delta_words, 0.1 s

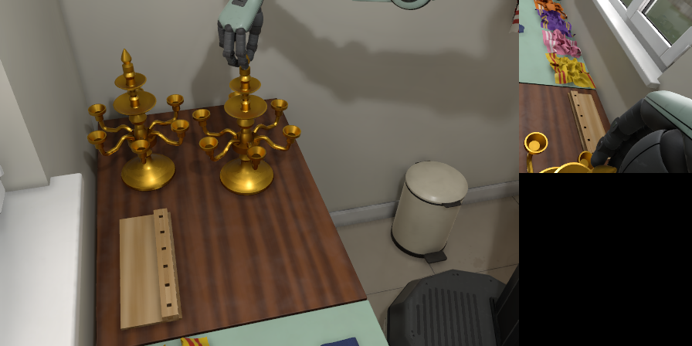R -32 618 1081, 0 100 1, -53 1 -85, 17, tips 20 38 149, 31 74 150, 8 74 150, -13 49 76. Base. Camera 1009, 0 68 74, 100 0 0

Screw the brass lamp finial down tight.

R up 1 near 1 cw 4 close 15t501509498i499495498m500495499r500500498 B500500500
